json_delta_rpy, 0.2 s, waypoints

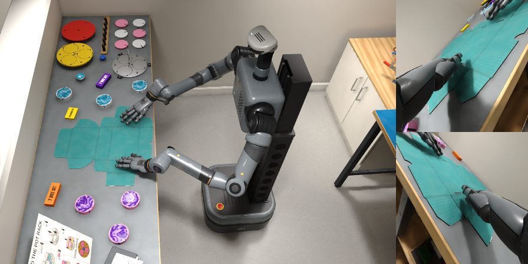R 607 -155 835, 17 9 -98, 87 45 19, 27, tips 58 103 74, 33 140 100, 6 152 101, -22 144 97. L 627 174 834, 17 -9 -98, -86 47 -19, 26, tips 58 -103 74, 33 -139 101, 6 -153 102, -22 -145 97. Base. Camera 523 1170 2408, -11 -61 -79, -99 11 5

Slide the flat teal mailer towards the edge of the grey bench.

{"right": {"position": {"x": 0.2, "y": 0.0, "z": -18.1}, "rotation": {"roll": 0.0, "pitch": -0.1, "yaw": 0.0}, "thumb": {"thumb_x": -0.2, "thumb_y": 0.1, "thumb_z": 0.0}, "index": {"index_x": 0.0, "index_y": 2.7, "index_z": -3.6}, "middle": {"middle_x": 0.0, "middle_y": 0.1, "middle_z": -0.2}, "ring": {"ring_x": 0.0, "ring_y": -0.7, "ring_z": 0.4}}, "left": {"position": {"x": 0.2, "y": 0.0, "z": -18.2}, "rotation": {"roll": 0.0, "pitch": -0.2, "yaw": 0.0}, "grip": 0.28, "thumb": {"thumb_x": -0.2, "thumb_y": -0.1, "thumb_z": 0.0}, "index": {"index_x": 0.0, "index_y": -2.5, "index_z": -4.1}, "middle": {"middle_x": 0.0, "middle_y": -0.6, "middle_z": -0.1}, "ring": {"ring_x": -0.2, "ring_y": 0.0, "ring_z": 0.1}}, "base": {"forward": 0.1, "left": 0.0, "turn_left": 0.0}}
